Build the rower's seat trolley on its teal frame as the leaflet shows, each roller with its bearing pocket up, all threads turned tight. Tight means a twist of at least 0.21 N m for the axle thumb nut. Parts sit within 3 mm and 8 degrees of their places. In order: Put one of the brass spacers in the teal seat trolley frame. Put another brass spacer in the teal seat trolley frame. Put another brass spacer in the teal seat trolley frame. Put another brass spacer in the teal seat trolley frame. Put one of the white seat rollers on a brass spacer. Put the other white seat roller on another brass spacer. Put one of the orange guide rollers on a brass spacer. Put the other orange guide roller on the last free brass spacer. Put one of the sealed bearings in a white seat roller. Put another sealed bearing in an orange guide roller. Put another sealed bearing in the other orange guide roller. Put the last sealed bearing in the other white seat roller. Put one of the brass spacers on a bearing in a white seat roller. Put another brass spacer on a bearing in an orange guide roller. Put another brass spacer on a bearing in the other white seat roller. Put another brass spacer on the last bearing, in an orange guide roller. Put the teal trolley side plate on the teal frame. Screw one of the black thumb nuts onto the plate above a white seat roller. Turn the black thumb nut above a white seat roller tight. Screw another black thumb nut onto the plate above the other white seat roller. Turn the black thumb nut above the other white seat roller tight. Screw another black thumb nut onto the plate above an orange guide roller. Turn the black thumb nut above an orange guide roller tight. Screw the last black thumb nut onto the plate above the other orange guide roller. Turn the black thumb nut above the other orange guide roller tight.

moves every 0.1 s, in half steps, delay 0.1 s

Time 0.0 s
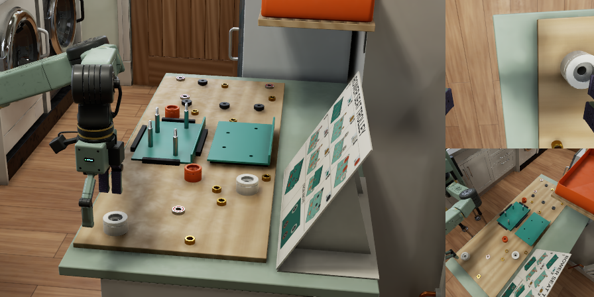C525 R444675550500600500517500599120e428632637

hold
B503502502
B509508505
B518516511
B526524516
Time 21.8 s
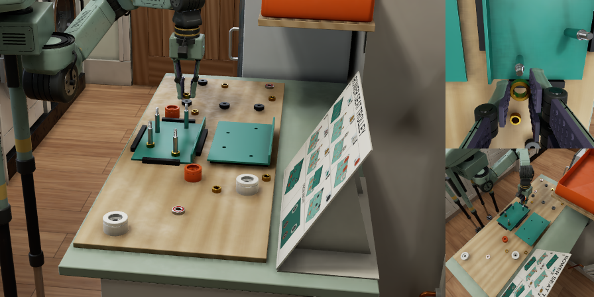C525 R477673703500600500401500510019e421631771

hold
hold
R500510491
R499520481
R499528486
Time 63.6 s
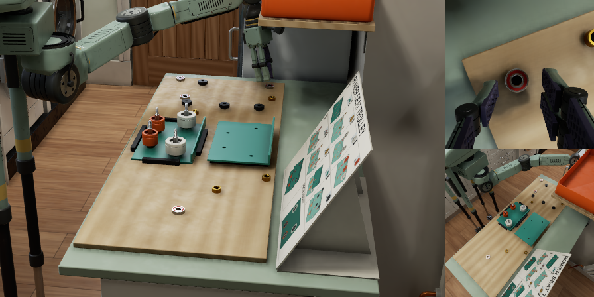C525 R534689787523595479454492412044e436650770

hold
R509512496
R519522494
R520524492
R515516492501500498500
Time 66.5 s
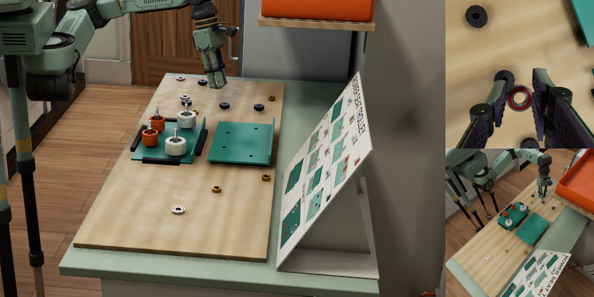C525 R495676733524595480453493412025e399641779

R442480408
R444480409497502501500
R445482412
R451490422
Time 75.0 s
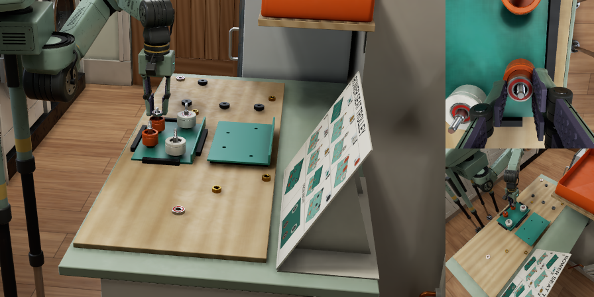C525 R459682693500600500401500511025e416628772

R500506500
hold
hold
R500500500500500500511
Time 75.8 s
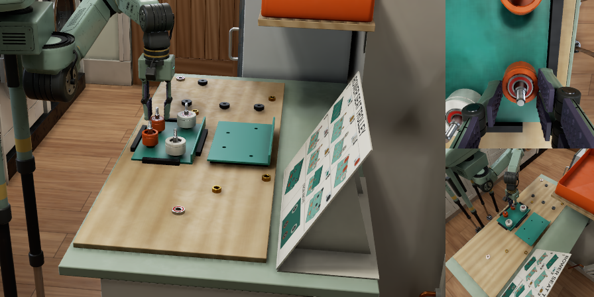C525 R459684693500600500401500511036e416629772

R500458500
R501446514500500500508
R502452535
R506468562
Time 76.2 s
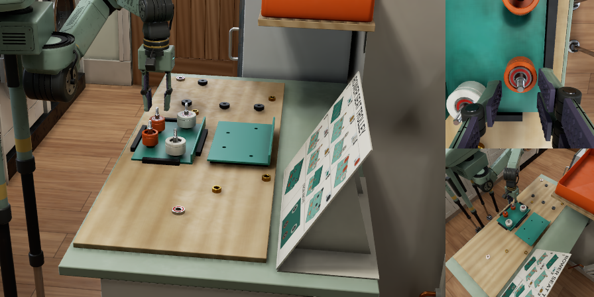C525 R459675695500600500401500511040e412628773

R508490588
R508506604502498501500e430540526
R507514608e416516514
R507516608e417510508
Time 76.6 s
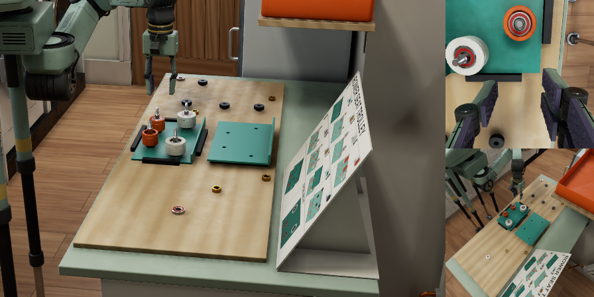C525 R460673714500600500401500511044e397635778

R509516607e421496499
R510516609e435504499
R508516606e452516502
R509518607e453500495
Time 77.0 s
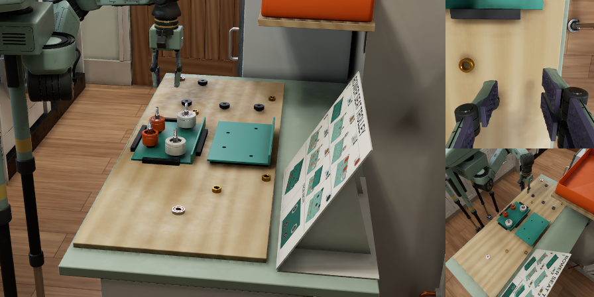C525 R462676737500600499401500511044e384637778

R508516608e461494493
R508514608e478510500
R509516607e486522504
R509518607e492514503
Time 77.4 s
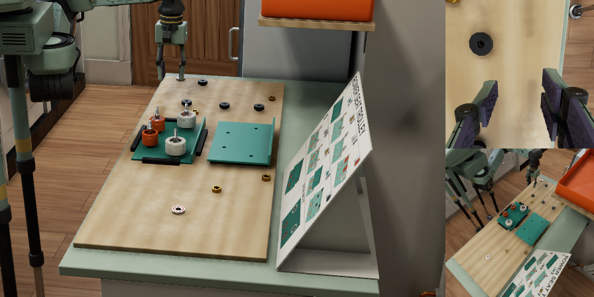C525 R464680760500600499401500511044e378639778

R509518607e493490496
R509516607e502486496
R508516608e510502503
R508520597e517514507
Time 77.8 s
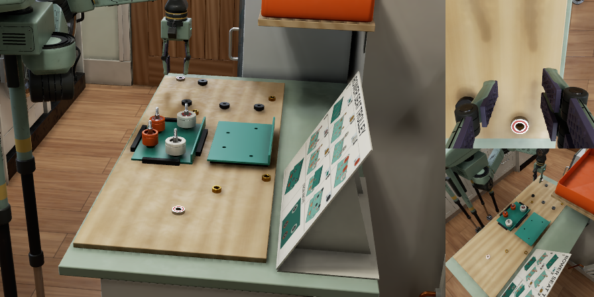C525 R466683784500600499401500511044e378639778

R507524576e517516507
R505524550
R504520522
R501514507
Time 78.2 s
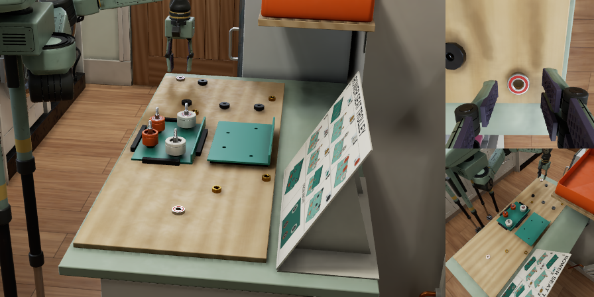C525 R467688798500600500401500511044e380642779

hold
hold
hold
R503510499
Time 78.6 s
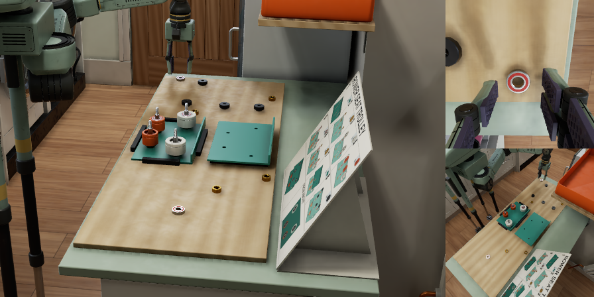C525 R467689798500600500401500511044e380642779

R504522500
R503524499
R500518500500500500473
R500510500
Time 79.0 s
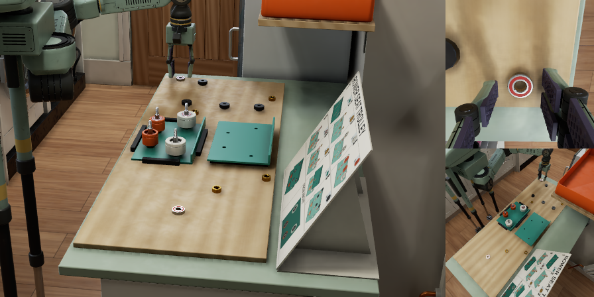C525 R468693798500600500401500511044e380644780

R500506500
hold
hold
hold
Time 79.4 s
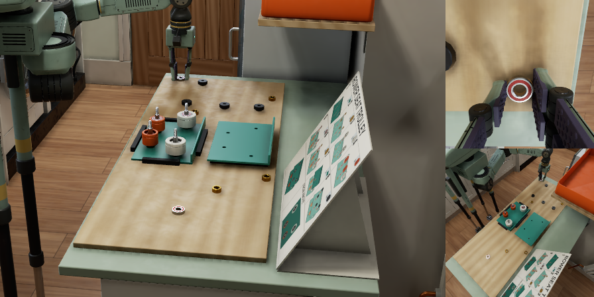C525 R468694798500600500401500511026e380645780

R500474491
R499452477
R494452447
R493466419
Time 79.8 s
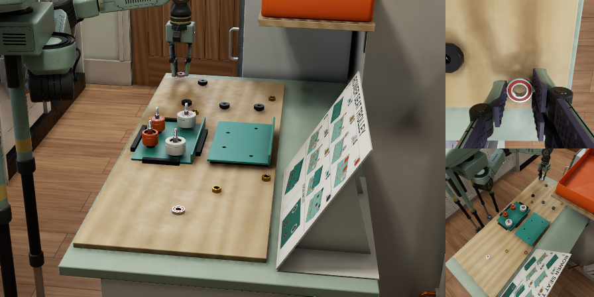C525 R468688794500600501401500511025e379641779

R491476401
R492480392
R490482391497500501500
R491482393
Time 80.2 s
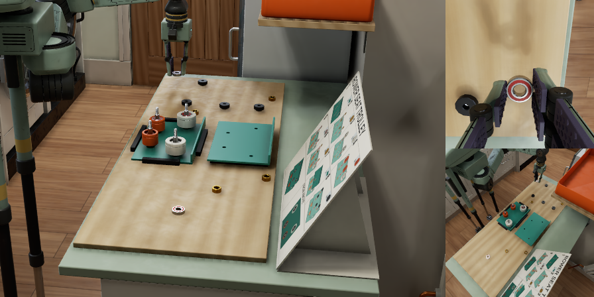C525 R466682773500600502401500511025e376636777

R491482389
R493482390e512468490
R492482392e516466491
R491482393e524474492
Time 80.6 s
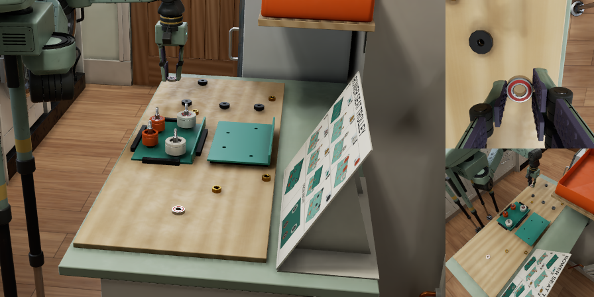C525 R463679749500600501401500511025e378629775

R492482392e543498505
R491482389e552496505
R492482392e560494502
R492482392497500501500e571492499
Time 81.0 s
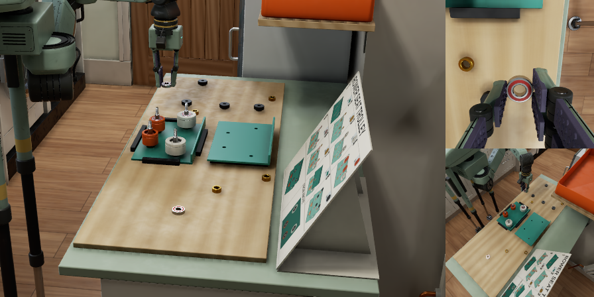C525 R461675726500600501401500510025e389627775

R493484390e583496496
R492486392e588488488
R491490389e598490482
R491496389e607492473
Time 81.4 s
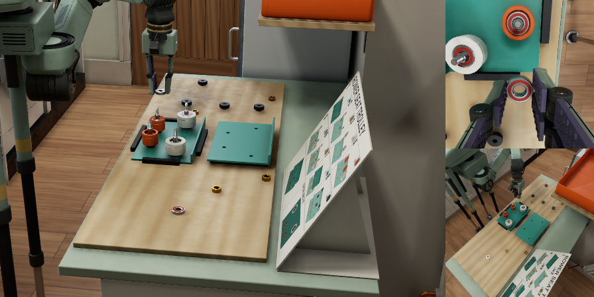C525 R459671702500600501401500510025e408624772

R492500392e618502465
R491498389e628508455
R491500405e608506450
R495502425e587510455
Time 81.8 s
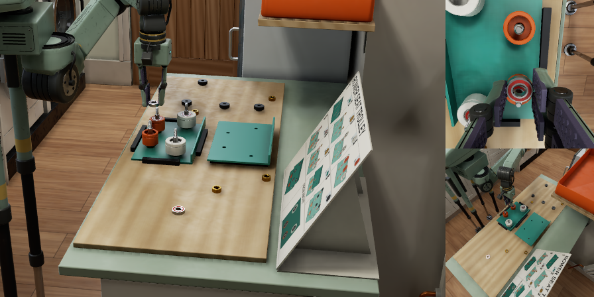C525 R457671679500600501401500511025e433624762

R497506455e555514473
R500508482
R500506496
hold
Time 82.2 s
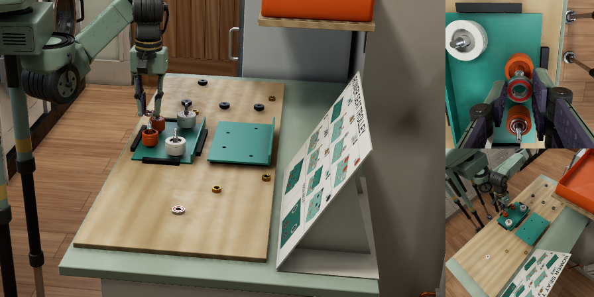C525 R456672670500600500401500511025e440626758

hold
hold
R500516500
R501534498
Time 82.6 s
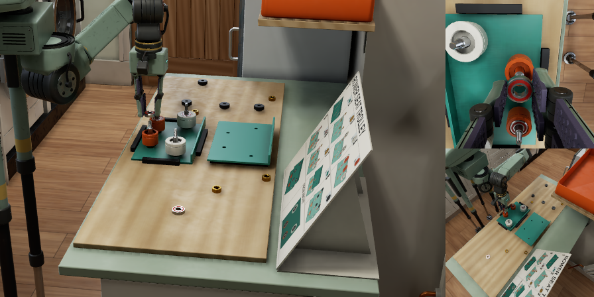C525 R456674670500600500401500511025e440626758

R501538498
R500534500
R500532500
R500528500
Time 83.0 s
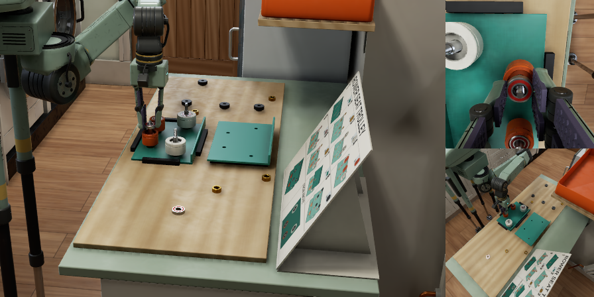C525 R456682670500600500401500511025e442629759

R500516500
hold
hold
R500500500500500500511
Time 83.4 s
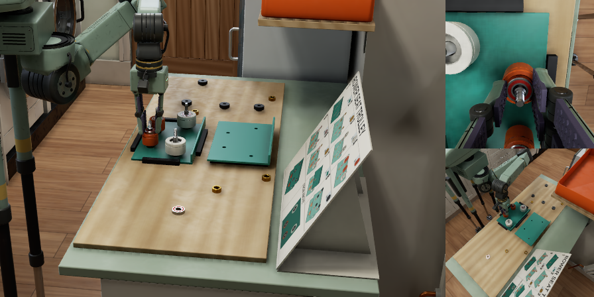C525 R456684670500600500401500511025e442630759

hold
hold
hold
R500496500
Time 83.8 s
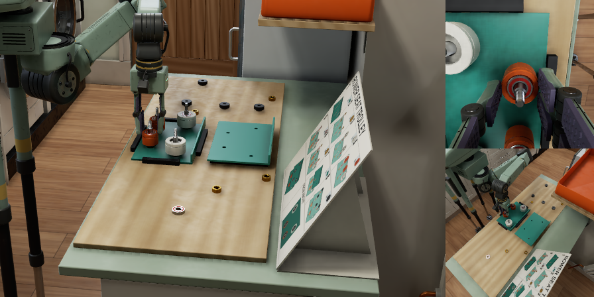C525 R456684670500600500401500511037e442630759

R500474500
R503450495500500500508
R508446472e520476470
R515456447e555490448
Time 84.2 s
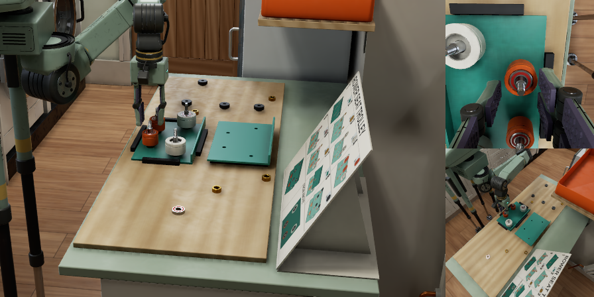C525 R457675668500600500401500510043e443626756

R523478422e575494427
R528498404e589506409
R529512398e581504402
R528520400e564502405
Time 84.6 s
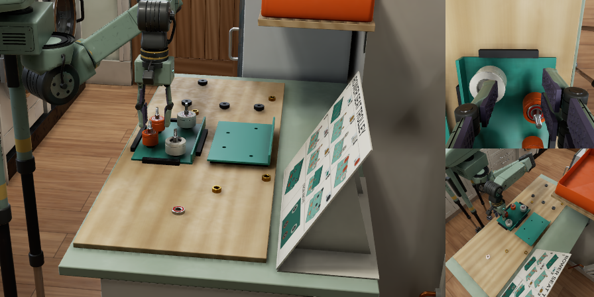C525 R462673649499600500401499511045e460626738

R529522398e564520400
R529522398e558526399
R529524398
R529524398
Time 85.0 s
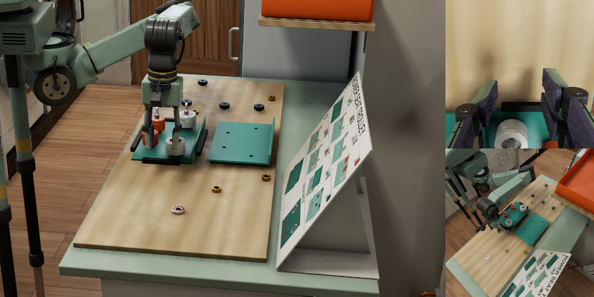C525 R468678627499600501401499511045e472629716

R529524398
R531524399
R530522400
R528524404
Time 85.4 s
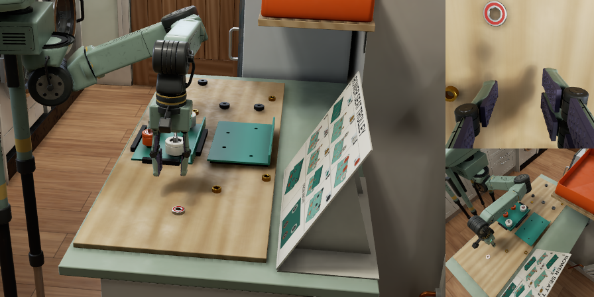C525 R474683604499600501401499510045e476631694

R523528417
R520530436
R512524465
R506516489
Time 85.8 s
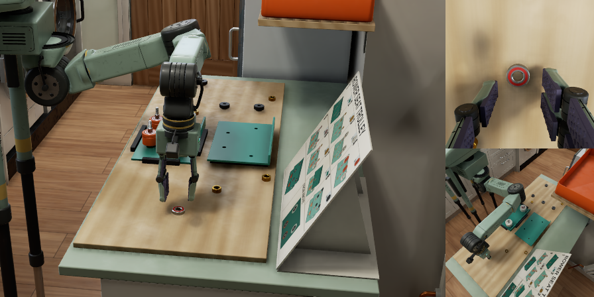C525 R478688591499600501401499511045e476635680

R502508501
hold
R500502500
hold
hold
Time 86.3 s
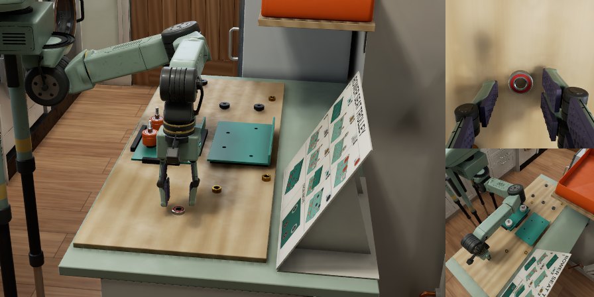C525 R478689591500600500401500510045e476635681

hold
R500510500
R499520502
R499522502501502498500
R499518502501502498473
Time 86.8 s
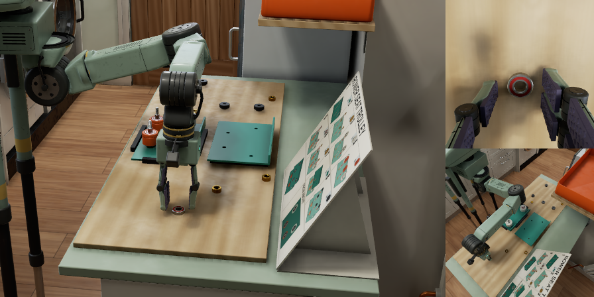C525 R478693591500600500401500511045e477636681

R500510500500500500500
R500506500
hold
R500500500
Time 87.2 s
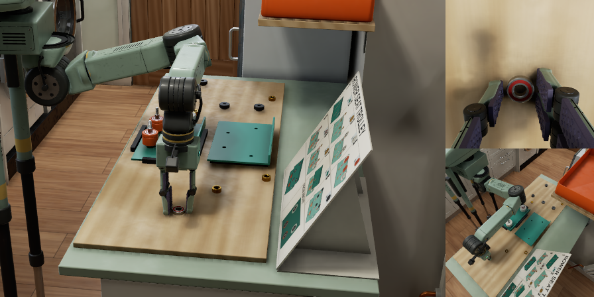C525 R478694591500600500401500511027e477637681

hold
hold
hold
hold
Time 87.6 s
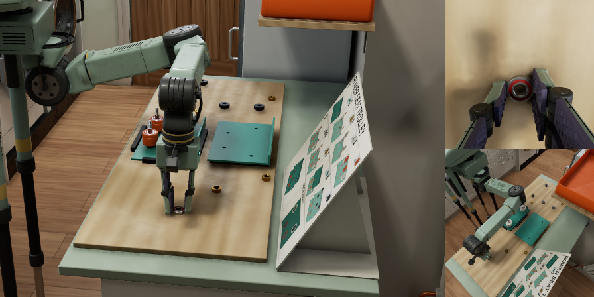C525 R478694591500600500401500511025e477637681

R500474509
R499450524500500500490
R494446554
R491458581
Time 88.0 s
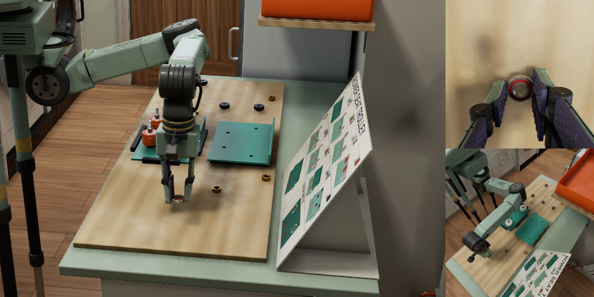C525 R477686597501600500401501511025e476633687

R492466600
R491470606
R491470606
R490470608
